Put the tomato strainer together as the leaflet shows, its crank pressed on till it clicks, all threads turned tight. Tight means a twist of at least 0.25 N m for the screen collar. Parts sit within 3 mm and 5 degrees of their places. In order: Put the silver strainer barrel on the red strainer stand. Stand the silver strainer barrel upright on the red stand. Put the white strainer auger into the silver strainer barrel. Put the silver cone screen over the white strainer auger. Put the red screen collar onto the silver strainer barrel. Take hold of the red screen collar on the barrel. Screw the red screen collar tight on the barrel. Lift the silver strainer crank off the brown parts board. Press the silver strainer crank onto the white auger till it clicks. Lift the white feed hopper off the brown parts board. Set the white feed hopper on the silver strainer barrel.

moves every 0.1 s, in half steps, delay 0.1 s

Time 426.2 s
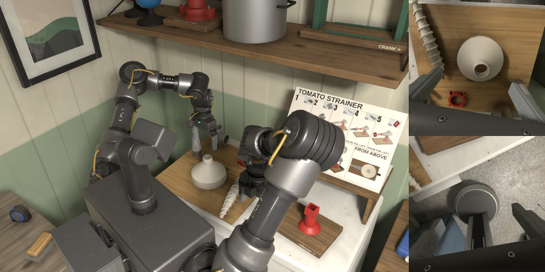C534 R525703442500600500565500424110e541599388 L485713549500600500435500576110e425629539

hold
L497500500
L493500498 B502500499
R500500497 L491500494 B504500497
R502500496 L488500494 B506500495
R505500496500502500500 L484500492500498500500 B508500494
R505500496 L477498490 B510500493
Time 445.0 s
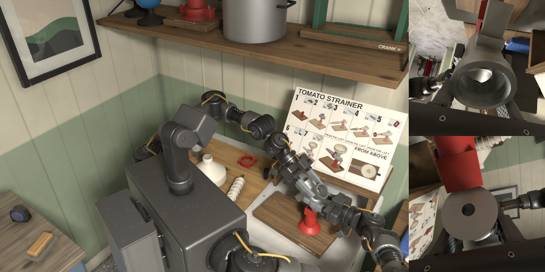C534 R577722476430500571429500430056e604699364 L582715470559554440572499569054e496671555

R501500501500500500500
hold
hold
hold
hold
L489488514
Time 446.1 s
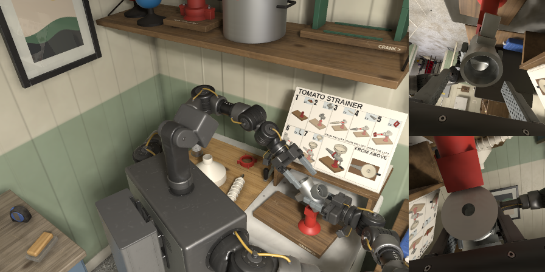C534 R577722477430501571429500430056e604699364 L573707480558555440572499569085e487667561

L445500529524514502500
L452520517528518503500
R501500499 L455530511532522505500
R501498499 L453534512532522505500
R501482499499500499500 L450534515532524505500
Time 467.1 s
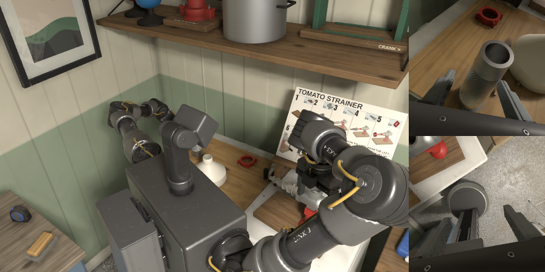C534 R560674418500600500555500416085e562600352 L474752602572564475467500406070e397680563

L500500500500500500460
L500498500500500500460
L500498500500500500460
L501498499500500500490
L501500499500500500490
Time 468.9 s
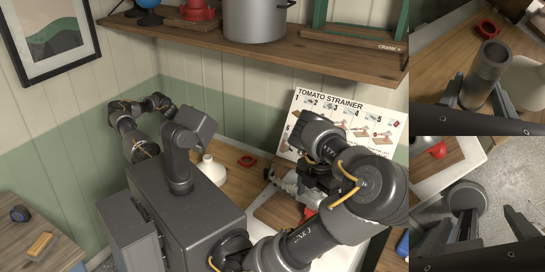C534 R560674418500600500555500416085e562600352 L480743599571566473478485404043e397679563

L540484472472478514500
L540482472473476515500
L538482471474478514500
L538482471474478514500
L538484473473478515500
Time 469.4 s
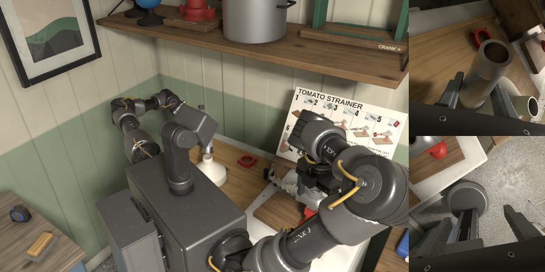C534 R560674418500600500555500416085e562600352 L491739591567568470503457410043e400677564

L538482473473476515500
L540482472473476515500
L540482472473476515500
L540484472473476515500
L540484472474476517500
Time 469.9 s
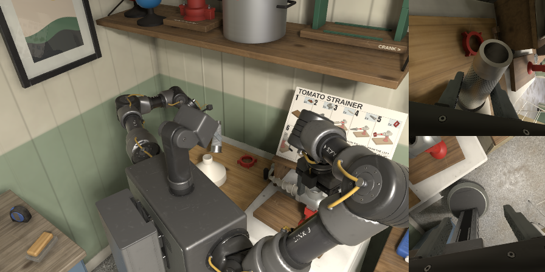C534 R560674418500600500555500416085e562600352 L502734584564570467529439426043e406675567

L537484472474478517500
L536484471474476517500
L534484469474476517500
L533486468476476518500
L531488466477476517500e523484506
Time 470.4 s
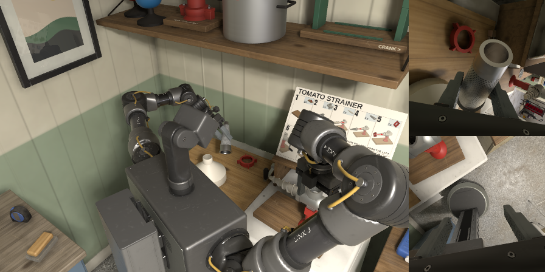C534 R560674418500600500555500416085e562600352 L510731577561571465550431448043e413673569

L530490465477476517500e524486504
L527492462477476517500
L523494461476476518500
L522494456476476518500
L519496456476476518500
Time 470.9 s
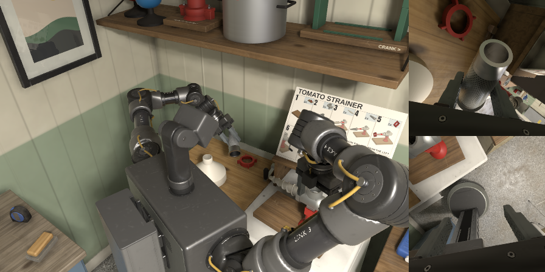C534 R560674418500600500555500416085e562599352 L519728566557573462572434479043e419671570

L519498453476474518500
L516498451477474517500
L513500451477476517500
L512500452477476520500
L513502451477474520500
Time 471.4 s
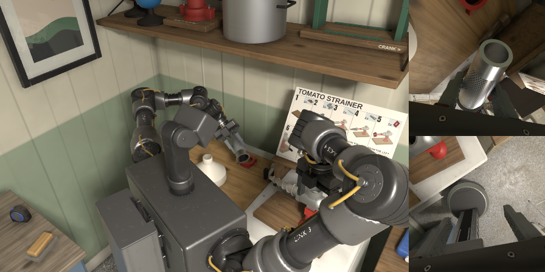C534 R560674418500600500555500416085e562599352 L523728554554574459583445510043e423671571

L516502451479474518500
L513502451479476518500
L513500451479476521500
L513500451479476521500e528490503
L513502451479474521500
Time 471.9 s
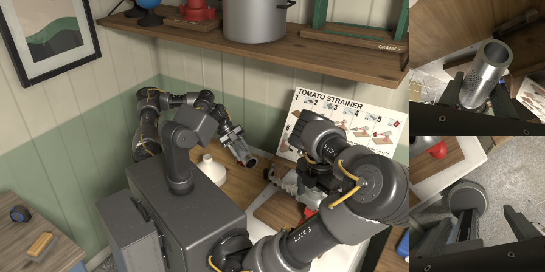C534 R560674418500600500555500416085e562599352 L527729541550575457586466539043e428671572

L515500452480474520500
L513500451481474521500
L513500451481476521500
L515502452481476518500
L519500454484478515500
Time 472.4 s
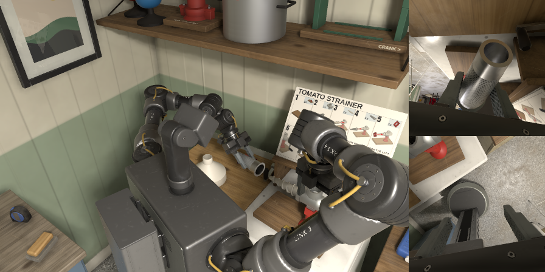C534 R560674418500600500555500416085e563599352 L530730528546576454578490562043e437669573

L523500458489486511500
L523500466
L514500480
L506498494500500500500
hold
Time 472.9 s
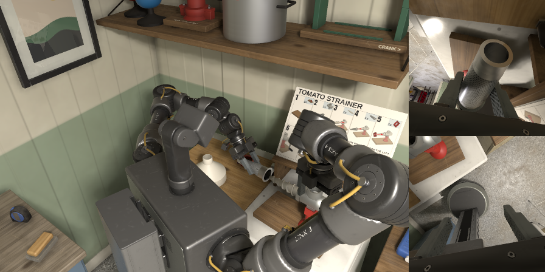C534 R560674418500600500555500416085e563599352 L535730520544576453573500569043e445670573

hold
L513500485500498500500e521494496
L529500466e542492495
L540500452e555490493
L543500449e562492489
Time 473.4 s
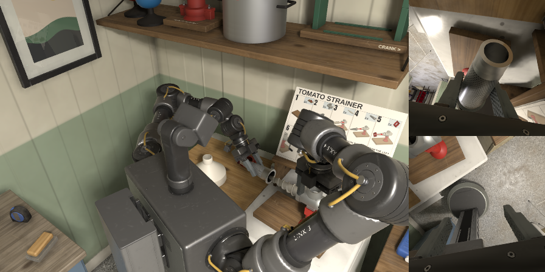C534 R560674418500600500555500416085e563599352 L539730516545577454572500569043e450669573

L547498448e568496486
L551496447501498499500
L550500448
L547498451500500500500
L537498461
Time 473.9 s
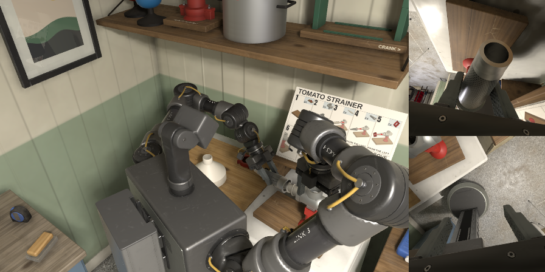C534 R560674418500600500555500416085e562600352 L552730502545577455571500570043e468667569

L527498471
L520498478
L517498480
L519498482
L519498482
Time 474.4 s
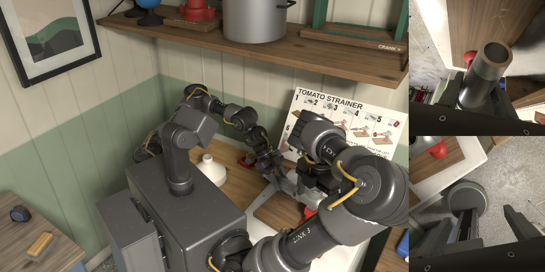C534 R560674418500600500555500416085e562600352 L558730495545577454572500570043e478667565

L513498487
hold
hold
hold
hold
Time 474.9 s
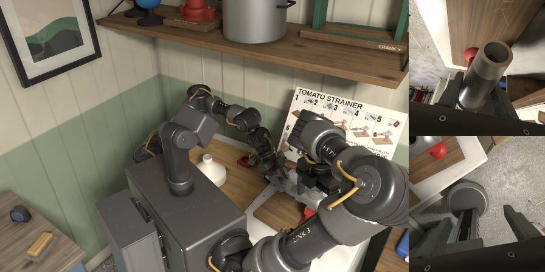C534 R560674418500600500555500416085e562600352 L561730493545577454572500570043e482667563

hold
L500500497500500500527
hold
hold
L500500500
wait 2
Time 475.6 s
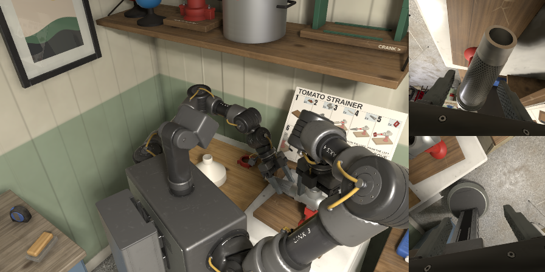C534 R560674418500600500555500416085e562600352 L561730493545577454572500570070e482667563

hold
hold
hold
L490482510
L479464524501500499526
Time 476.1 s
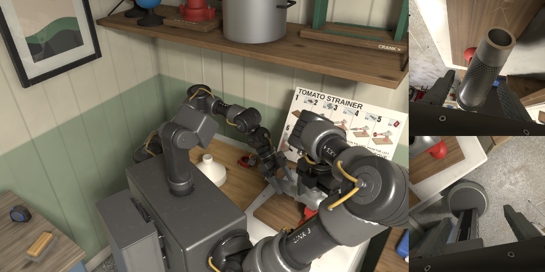C534 R560674418500600500555500416085e562600352 L561730493545577454572500570070e482667563

L469446536507504496500e453456515
L464440546513508493500
L471446548521512490500
L477462545528514489500
L483472545533516488500
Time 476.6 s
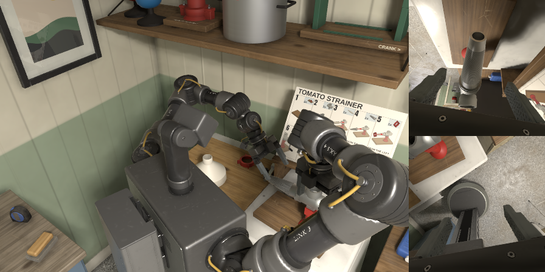C534 R560674418500600500555500416085e563599352 L553716504547579461575487564096e471658566

L484482547534518489500
L483492545534518489500
L483498548534518489500
L481506547533518490500
L481512547534518492500e479490501
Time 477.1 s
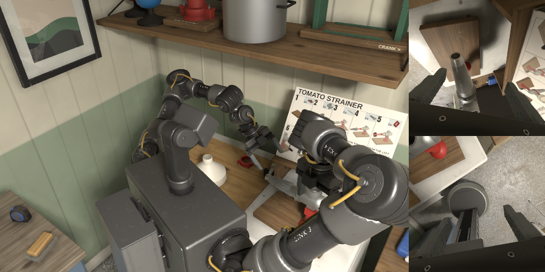C534 R560674418500600500555500416085e562599352 L548713516551583477582462544096e464651567

L483520548534518492500e480496503
L484526547534518492500e480504505
L481532546533518493500
L480536548534518495500
L481538549535518496500
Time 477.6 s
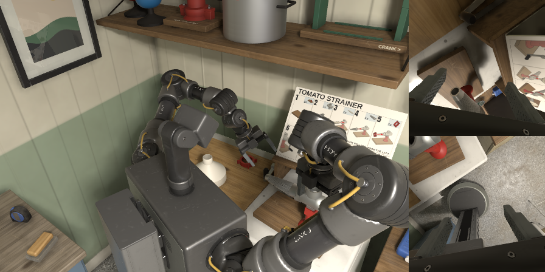C534 R560674418500600500555500416085e562600352 L544719527554584492583448519096e458652568

L483536545535516499500
L481538547534516500500
L481538546534518500500
L481538546535518502500
L480538548537516503500
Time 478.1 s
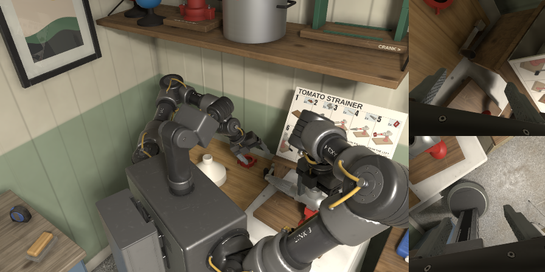C534 R560674418500600500555500416085e562599352 L539730541555582511583446485096e455658570

L480536548535516505500
L481536547534516506500e489518506
L481536546534516506500e490516504
L478536546535516507500e490522504
L478536546534516509500
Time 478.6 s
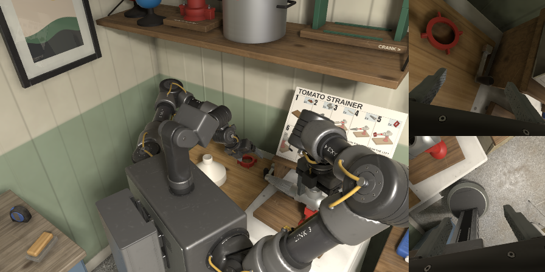C534 R560674418500600500555500416085e562599352 L534738552555579527581458459096e452663572

L481536547534516509500
L480536548535514510500
L480536548534514512500
L481534544532514513500
L481532541531512512500
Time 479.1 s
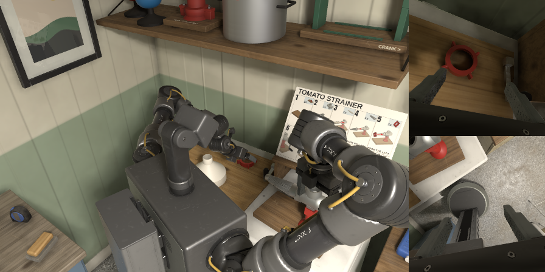C534 R560674418500600500555500416085e562600352 L529749566552573545576484437096e449671573

L484524532524510510500
L488518523515506507500
L494508511508502503500
hold
hold
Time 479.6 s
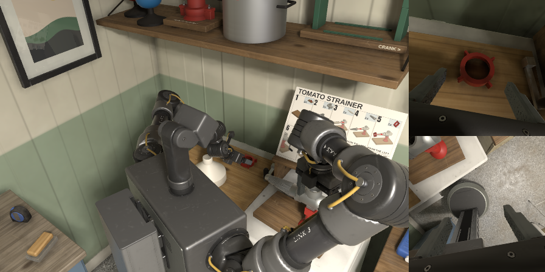C534 R560674418500600500555500416085e562600352 L526754572551568553572500431096e446677573

hold
L513514510
L524528521
L528536526e508518500
L528534526500502500500
L524530524
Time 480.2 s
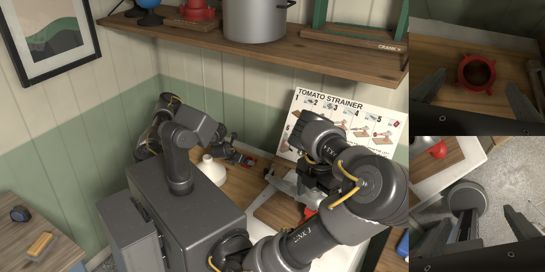C534 R560674418500600500555500416085e562599352 L529759575550568553572500431096e447679573

L520526520
L511514511
L504506504
hold
L500500500500500500460
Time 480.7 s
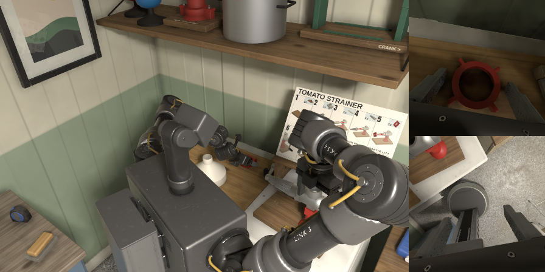C534 R560674418500600500555500416085e562599352 L534764580551568553572500430096e449682573

L500500500500500500460
L500500500500500500460
L499500499500500500460
L499500499500500500490
L500500500500500500490
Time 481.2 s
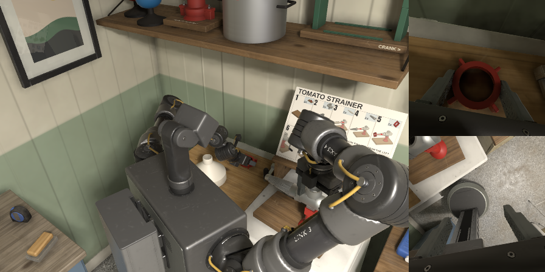C534 R560674418500600500555500416085e562599352 L534764580551568553572500430072e449683573

L500500500500500500490
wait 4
L500478497499498499500
L500458494494498497500
L502456487483494494500
L502466479473490493500
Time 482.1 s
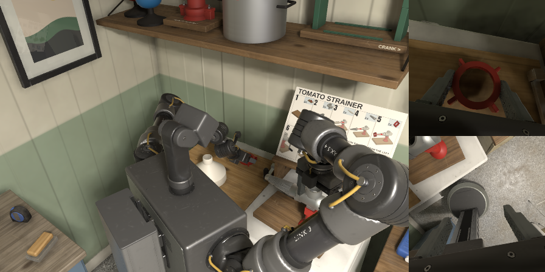C534 R560674418500600500555500416085e562599352 L534759579551569551573497431071e448680573

L503474475469488491500
L504480473466488491500
L503482472463488491500e487480501
L503480472465486493500
L502480470466486494500
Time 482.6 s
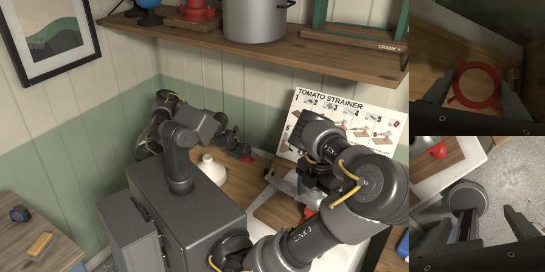C534 R560674418500600500555500416085e562599352 L534753572552578534578472445071e445676573

L502480470466486494500
L503480472465486495500
L503480472465486498500
L502480473465484498500
L500478472466484500500
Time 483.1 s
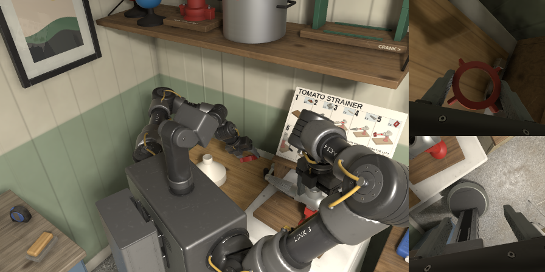C534 R560674418500600500555500416085e562599352 L535748564552584516583454468071e443673573

L502478470465484501500
L503478472466484503500
L502480473467484504500
L503480472466484505500
L502480470466484505500
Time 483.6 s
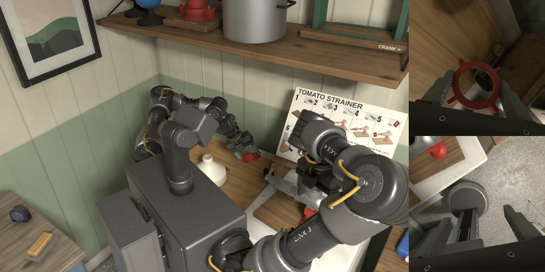C534 R560674418500600500555500416085e562599352 L535743558550587499586450493071e442671573

L502480470466484508500
L499482470467484510500
L500482469469484511500
L500482469467484512500e514490497
L502484467467484512500
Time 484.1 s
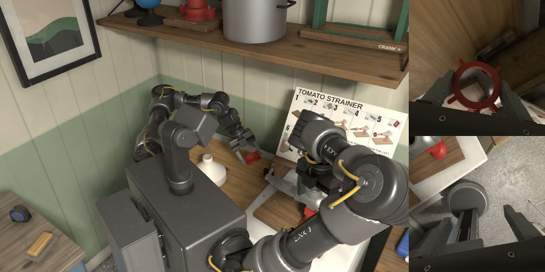C534 R560674418500600500555500416085e562599352 L536738550545587480589459521071e444670573

L502486467467484512500
L502488467469484514500
L500488466469484514500
L502488465467484515500
L502492465469486517500
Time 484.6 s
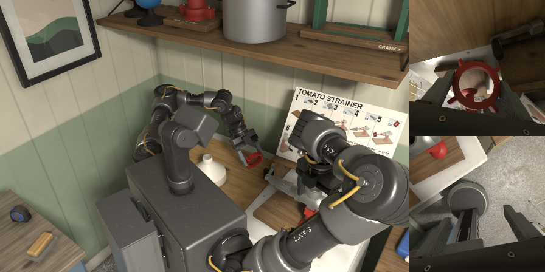C534 R560674418500600500555500416085e562599352 L536734541539583461588479543071e447669573

L502492465469486517500
L502492465470486518500
L500492463472486520500
L500492463473486521500
L500492463472488522500
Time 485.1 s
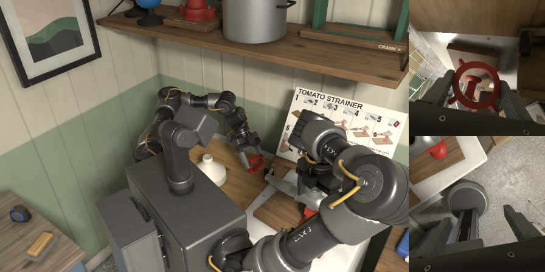C534 R560674418500600500555500416085e562599352 L536732531532575442581510558071e450672573

L500492466473488524500e518506499
L500492466471488525500e518506496
L500492466473490527500
L500494466474490525500
L502492465477492522500
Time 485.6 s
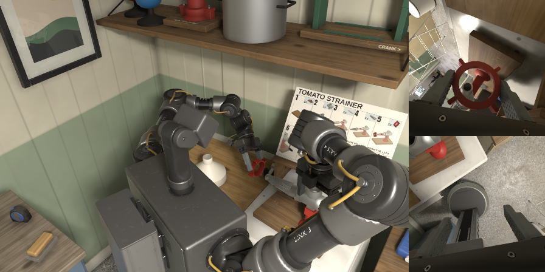C534 R560674418500600500555500416085e562600352 L537730522522565427568543559071e456675572

L507492465480494522500
L514494466487496515500
L520496469493498507500
L514498480
hold
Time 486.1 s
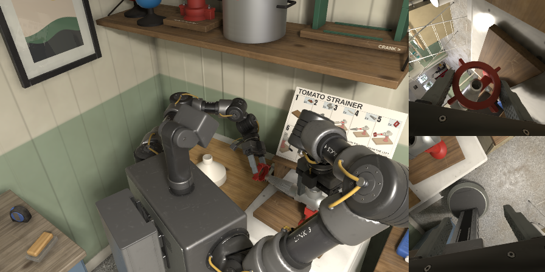C534 R560674418500600500555500416085e562599352 L540729513517558420559559555071e462678571

hold
hold
L514500486499498499500
L531498469
L541498457497498497500
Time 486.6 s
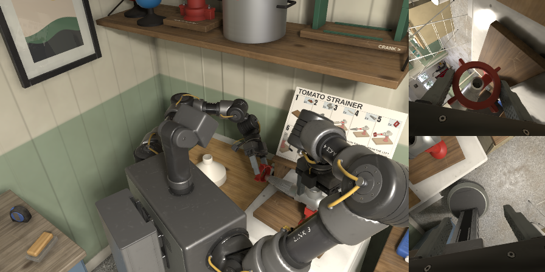C534 R560674418500600500555500416085e562599352 L542729511518557420559559555071e463679571

L546498452
L547498451
L547498451500498497500
L547498451e547500482
L547496451e550498479
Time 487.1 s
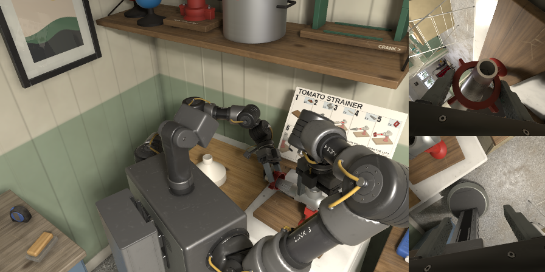C534 R560674418500600500555500416085e562599352 L554728499520556420559558556071e475683567

L541496457
L534498464
L529496469
L526496475
L524498476
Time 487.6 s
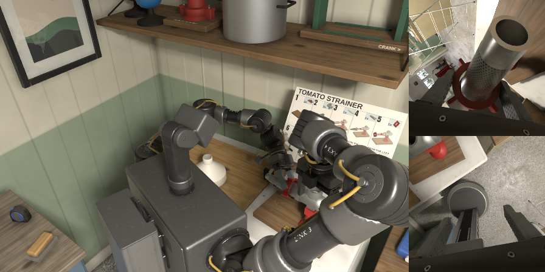C534 R560674418500600500555500416085e562599352 L563728489520556420559558556071e486683562

L523498475
L520498480
L514496486
L511496489
L511496486
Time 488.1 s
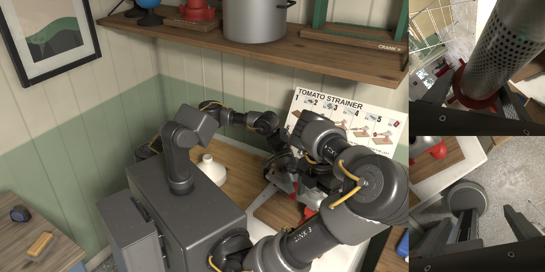C534 R560674418500600500555500416085e562599352 L569728484520557420559558556071e492683558

L509496492
hold
hold
L503498500501498493500
L503498500509498486500
L503498500516498479500
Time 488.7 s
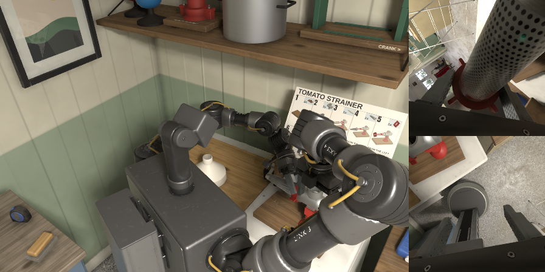C534 R560674419500600500555500416085e562599352 L570728483520557421560557557071e494683557

L501500501521498473500
L501500501523498472500
L500500503523500475500
L500500503517500483500e494484506
L500500503513500490539
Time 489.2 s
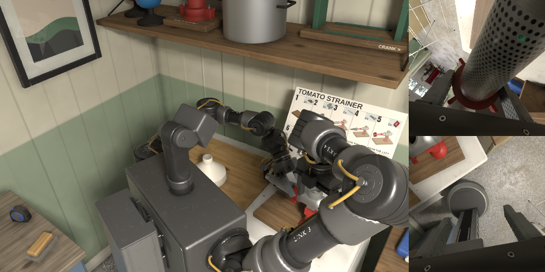C534 R560674418500600500555500416085e562599352 L570728483535566433568531566071e490680559

L500500503509500494500
L499500501503500497500
hold
hold
hold
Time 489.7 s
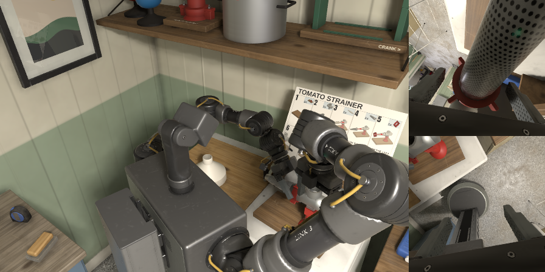C534 R560674418500600500555500416085e563599352 L570728483538567437570523568107e490678560

L499498499501502501500
L492478497510504510500
L484456496517506517500
L483448491521506519500
L483456486522506517500
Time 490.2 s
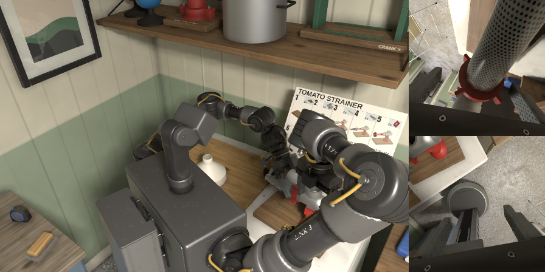C534 R560674419500600500555500416085e563599352 L568724483533573440570524567110e493672558

L483466483525506514500
L480474477528506512500e534424452
L476482473531504506500
L472490471534504503500
L471500470537502500500
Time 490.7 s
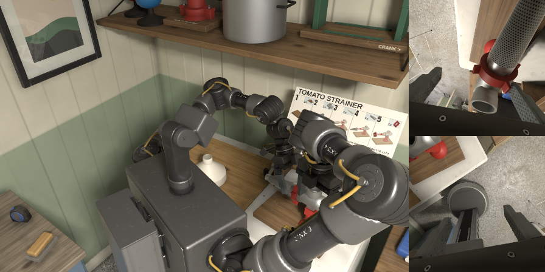C534 R560675418500600500555500416085e562599352 L563716478521589459571515569110e501653547

L471510470537500498500
L472516471530500493500
L473518473520500489500
L473526473514500486500
L475532477514500486500
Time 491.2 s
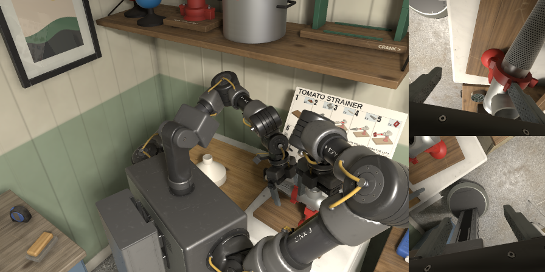C534 R560674418500600500555500416085e562599352 L557717471524596483571494570110e509642534

L480540480514500486500
L486546483514500486500e529494455
L492550489513500487500e526488449
L499550496513500487500e527500451
L504552501513500487500e532518455
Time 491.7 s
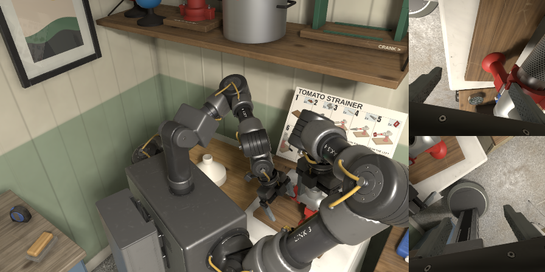C534 R560674418500600500555500416085e562599352 L552729466538592497569474568110e516641523

L504548504511500489500e529516455
L493508496503500497500e506488477
L480464483491500508500e480466508
L483426489484500515500e456452543
L494408503480500520500
